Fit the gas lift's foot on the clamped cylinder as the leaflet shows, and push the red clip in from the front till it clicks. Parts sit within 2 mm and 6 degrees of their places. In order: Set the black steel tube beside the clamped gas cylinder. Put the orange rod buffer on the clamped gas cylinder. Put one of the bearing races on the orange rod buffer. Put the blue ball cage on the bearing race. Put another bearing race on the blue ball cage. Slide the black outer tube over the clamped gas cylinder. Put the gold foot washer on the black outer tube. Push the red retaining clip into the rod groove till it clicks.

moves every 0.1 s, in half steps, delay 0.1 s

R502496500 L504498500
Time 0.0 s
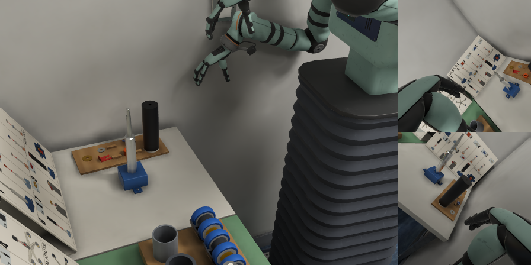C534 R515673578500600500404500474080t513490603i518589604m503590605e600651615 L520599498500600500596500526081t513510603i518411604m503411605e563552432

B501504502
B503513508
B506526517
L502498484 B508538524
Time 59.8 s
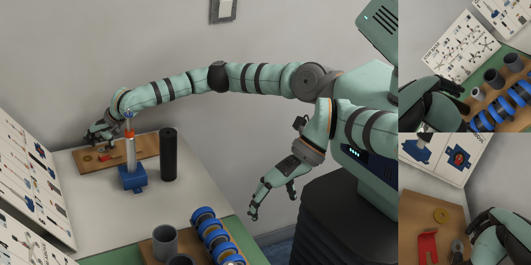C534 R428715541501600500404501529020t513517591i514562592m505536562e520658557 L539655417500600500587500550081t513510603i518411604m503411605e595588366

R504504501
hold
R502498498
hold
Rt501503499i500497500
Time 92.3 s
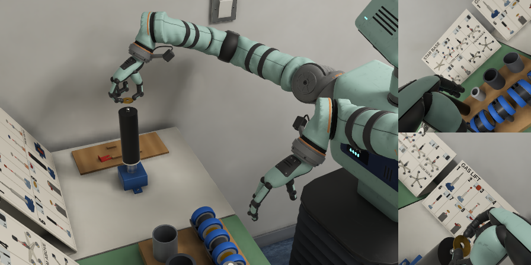C534 R457652506506599489412500453013t515520591i515556592m505538553e526638567 L540655417500600500587500550081t513510603i518411604m503411605e595588366

R502522500
R504520499502500500500
R504518501
hold
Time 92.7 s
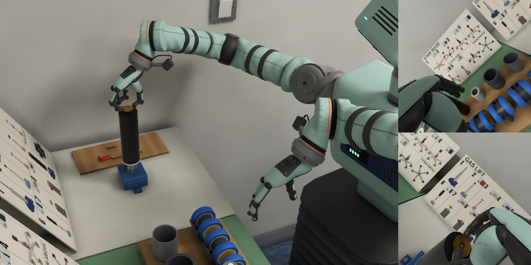C534 R457658506507599492412502453013t515520591i515556592m505538553e526640568 L539655417500600500587500550081t513510603i518411604m503411605e595588366

R504500499
hold
Rt499509496
R502496500t499507497i501492497
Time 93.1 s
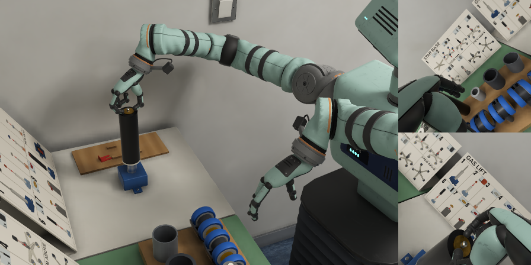C534 R457660506506599492412502453013t515520591i515556592m505538553e526641568 L539655417500600500587500550081t513510603i518411604m503411605e595588366

Rt500502499i501497499
Rt500499500i500501500
Rt500498500
Rt500497500i499503500
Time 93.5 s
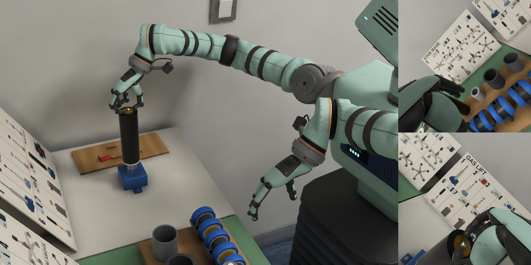C534 R457660507507599492412502453014t514520591i515556592m505538553e526641568 L539655417500600500587500550081t513510603i518411604m503411605e595588366

Rt499495500i499506500m500499503
Rt499494500i499508500m500500505
Rt499496499i499507499m500500506
Rm500500505
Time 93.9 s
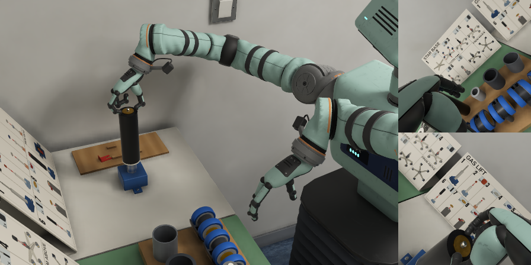C534 R457660507507599492412502453023t513514591i514563592m505537556e526641568 L539655417500600500587500550081t513510603i518411604m503411605e595588366

Rm500500504
Rm500499504
hold
R504494499
